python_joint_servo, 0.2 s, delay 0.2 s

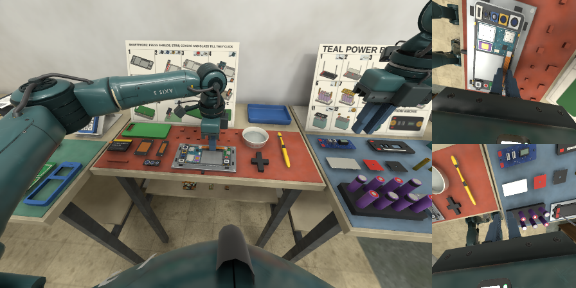R joints 103 60 -81 101 -79 109 -137, 434 -308 162, -1 0 -100, 0 -100 0, 15. L joints 91 20 -89 87 -89 91 -23, 484 47 33, 0 -1 -100, 100 0 0, 8. Torso joints 305. Base. Camera 112 7 385, 73 6 -68, 8 -100 0
right.servo_j([1.805, 1.050, -1.414, 1.761, -1.371, 1.902, -2.385])
right.gripper.move(0.015)
left.servo_j([1.595, 0.349, -1.561, 1.518, -1.549, 1.583, -0.405])
left.gripper.move(0.008)
torso.move(0.305)
base.move(0.000, 0.000, 0.000)

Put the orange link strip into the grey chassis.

right.servo_j([1.805, 1.049, -1.414, 1.760, -1.371, 1.902, -2.386])
left.servo_j([1.584, 0.348, -1.568, 1.517, -1.559, 1.572, -0.405])
left.gripper.move(0.006)
